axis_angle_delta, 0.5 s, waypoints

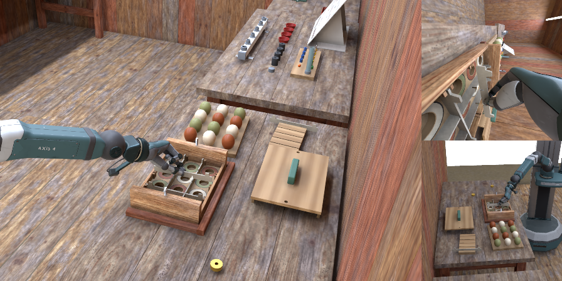R 766 -440 65, 23 -72 -65, 97 20 13, 0, tips 16 41 124, 16 54 125, 7 45 62. Base. Camera -169 -977 858, 76 36 -54, 46 -88 6

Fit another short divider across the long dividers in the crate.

position: 0.0 0.0 -0.9; rotation: 0.48 -0.12 0.87 0.1; thumb: 0.2 1.0 -0.4; index: 0.1 -1.1 -0.4; middle: 0.0 0.0 0.0
base: 0.0 0.0 0.0
